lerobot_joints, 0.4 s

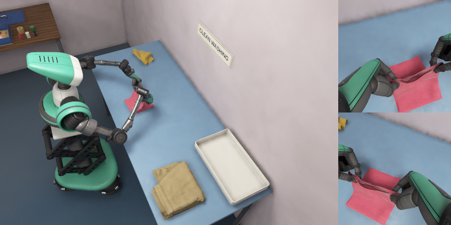R joints 54 20 -30 97 49 -98 46, 537 -55 902, -37 37 -85, 93 9 -36, 0, tips 15 42 123, 17 53 125, 6 45 63, -10 43 56, -22 41 51. L joints 68 41 -54 104 64 -82 70, 528 71 900, -28 -44 -85, -93 -10 36, 0, tips 16 -43 122, 16 -54 125, 6 -45 62, -10 -43 56, -22 -42 51. Torso joints 205. Base. Camera 149 -1276 2320, 28 57 -77, 91 -42 2
{"right_j1.pos": 53.7, "right_j2.pos": 20.0, "right_j3.pos": -29.5, "right_j4.pos": 96.7, "right_j5.pos": 49.2, "right_j6.pos": -98.5, "right_j7.pos": 45.9, "right_grip.pos": 0, "right_thumb_x.pos": 14.7, "right_thumb_y.pos": 42.1, "right_thumb_z.pos": 122.6, "right_index_x.pos": 17.0, "right_index_y.pos": 52.8, "right_index_z.pos": 124.7, "right_middle_x.pos": 6.5, "right_middle_y.pos": 45.1, "right_middle_z.pos": 62.7, "right_ring_x.pos": -9.9, "right_ring_y.pos": 42.6, "right_ring_z.pos": 55.7, "right_little_x.pos": -21.7, "right_little_y.pos": 41.4, "right_little_z.pos": 50.8, "left_j1.pos": 67.9, "left_j2.pos": 40.8, "left_j3.pos": -54.5, "left_j4.pos": 104.2, "left_j5.pos": 64.3, "left_j6.pos": -81.8, "left_j7.pos": 70.1, "left_grip.pos": 0, "left_thumb_x.pos": 16.1, "left_thumb_y.pos": -43.1, "left_thumb_z.pos": 122.5, "left_index_x.pos": 16.3, "left_index_y.pos": -54.4, "left_index_z.pos": 125.2, "left_middle_x.pos": 6.3, "left_middle_y.pos": -45.3, "left_middle_z.pos": 62.4, "left_ring_x.pos": -10.5, "left_ring_y.pos": -43.0, "left_ring_z.pos": 55.6, "left_little_x.pos": -22.0, "left_little_y.pos": -42.0, "left_little_z.pos": 50.6, "t1.pos": 205.2, "forward.pos": 0.0, "left.pos": 0.0, "turn_left.pos": 0.0}

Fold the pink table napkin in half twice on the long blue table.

{"right_j1.pos": 58.4, "right_j2.pos": 16.2, "right_j3.pos": -31.0, "right_j4.pos": 82.9, "right_j5.pos": 50.2, "right_j6.pos": -98.7, "right_j7.pos": 42.5, "right_grip.pos": 0, "right_thumb_x.pos": 19.8, "right_thumb_y.pos": 71.3, "right_thumb_z.pos": 106.9, "right_index_x.pos": 22.8, "right_index_y.pos": 22.3, "right_index_z.pos": 106.4, "right_middle_x.pos": 6.5, "right_middle_y.pos": 44.9, "right_middle_z.pos": 62.8, "right_ring_x.pos": -10.0, "right_ring_y.pos": 42.8, "right_ring_z.pos": 55.4, "right_little_x.pos": -21.3, "right_little_y.pos": 41.4, "right_little_z.pos": 50.8, "left_j1.pos": 69.2, "left_j2.pos": 35.6, "left_j3.pos": -55.1, "left_j4.pos": 91.7, "left_j5.pos": 68.4, "left_j6.pos": -83.2, "left_j7.pos": 64.1, "left_grip.pos": 0, "left_thumb_x.pos": 19.7, "left_thumb_y.pos": -71.5, "left_thumb_z.pos": 106.9, "left_index_x.pos": 23.3, "left_index_y.pos": -22.4, "left_index_z.pos": 107.0, "left_middle_x.pos": 6.3, "left_middle_y.pos": -45.2, "left_middle_z.pos": 62.7, "left_ring_x.pos": -10.7, "left_ring_y.pos": -43.4, "left_ring_z.pos": 55.5, "left_little_x.pos": -21.2, "left_little_y.pos": -41.2, "left_little_z.pos": 51.2, "t1.pos": 205.2, "forward.pos": 0.0, "left.pos": 0.0, "turn_left.pos": 0.0}
